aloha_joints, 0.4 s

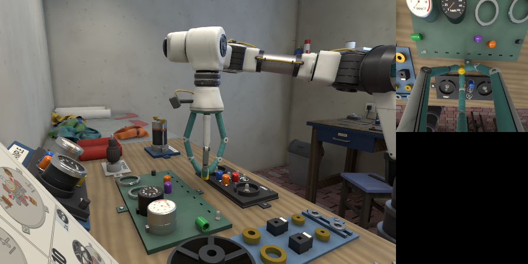R joints 107 41 -99 92 -83 87 -22, 562 -137 917, 1 0 -100, -29 -96 0, 15, tips 0 -14 199, 11 6 199, -12 7 199. Torso joints 279. Camera 746 386 1126, -30 -93 -20, -95 30 1
[1.860, 0.713, -1.732, 1.613, -1.443, 1.525, -0.387, 0.08, 0.000, -0.014, 0.199, 0.011, 0.006, 0.199, -0.012, 0.007, 0.199, 0.279]

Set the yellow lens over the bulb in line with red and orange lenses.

[1.886, 0.889, -1.711, 1.950, -1.439, 1.551, -0.222, 0.00, 0.000, -0.010, 0.198, 0.005, 0.003, 0.197, -0.006, 0.004, 0.197, 0.279]
